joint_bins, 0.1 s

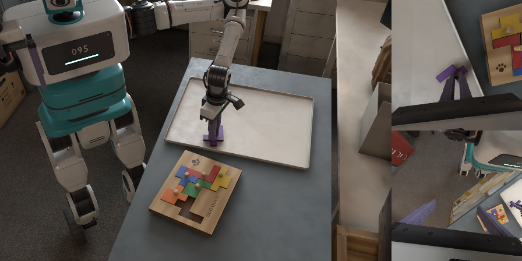R joints 160 41 -116 101 -36 106 -125, 312 -203 405, 0 0 -100, 0 100 0, 128. L joints 105 74 -118 120 -93 77 76, 366 341 27, -1 0 -100, 50 -86 0, 13. Torso joints 375. Base. Camera 1134 -173 1023, -59 34 -73, 48 87 2

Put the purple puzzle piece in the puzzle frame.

128 128 128 128 128 128 128 255 131 129 130 129 131 132 128 1 128 128 128 128
